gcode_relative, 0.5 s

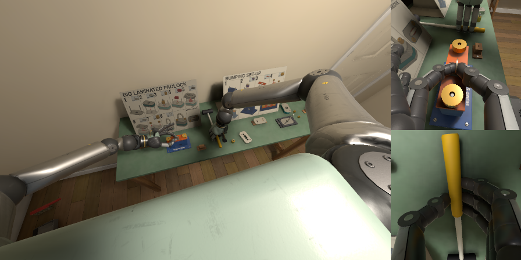R 465 -265 868, 5 1 -100, 3 100 1, 12, tips 0 -15 144, 23 15 146, 0 15 146, -23 15 147. L 482 -4 954, 6 -93 -37, -100 -5 -4, 0, tips 0 8 144, 23 -78 145, 0 -5 145, -23 -77 145. Base. Head -16 58. Camera 121 -20 1599, 50 -15 -85, -28 -96 0

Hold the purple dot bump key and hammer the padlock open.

T1 G91 G1 X0.4 Y-2.1 Z4.7 A9.9 B-0.7 C-0.4 S0.3
